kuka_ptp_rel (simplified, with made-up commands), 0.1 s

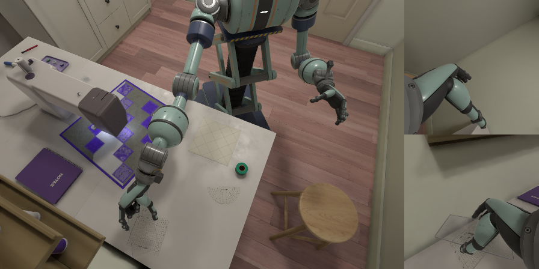R joints 65 27 12 38 -14 -53 75, 765 -641 112, 69 4 -72, 7 -100 1, 49, tips 15 4 125, 15 90 126, 6 45 62, -10 43 56. L joints 8 16 -14 123 18 -28 97, 567 98 159, 49 -86 13, -87 -50 -2, 96, tips 15 12 123, 21 -106 124, 4 -106 125, -13 -107 122. Torso joints 257. Camera 867 -471 794, -45 12 -89, 26 96 0

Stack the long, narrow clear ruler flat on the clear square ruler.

R: PTP_REL {A1 0.13, A2 -0.09, A3 0.23, A4 -0.10, A5 -0.23, A6 0.03, A7 -0.11}
R: GRIP(33.9)
L: PTP_REL {A1 -0.03, A2 -0.03, A3 0.09, A4 0.05, A5 0.15, A6 -0.06, A7 -0.15}
SET_torso({t1 -9.0})
